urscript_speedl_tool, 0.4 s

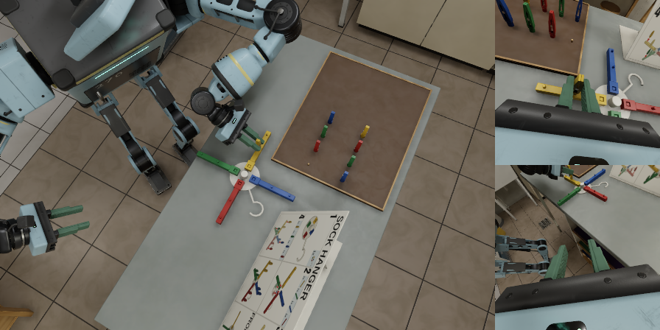R -446 886 239, 71 58 41, 50 0 -86, 37. L -4 1001 489, 74 55 -39, -46 -2 -89, 14. Base. Camera 1058, -3 92 39, 100 4 0

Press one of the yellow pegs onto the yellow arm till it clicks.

speedl(in_tool([0.000, 0.000, 0.000, 0.00, 0.00, 0.00]), a=5) # right
rq_move(169) # right
speedl(in_tool([-0.019, -0.001, 0.017, 0.00, 0.00, 0.00]), a=5) # left
rq_move(255) # left
set_base([0.000, 0.000, 0.000])
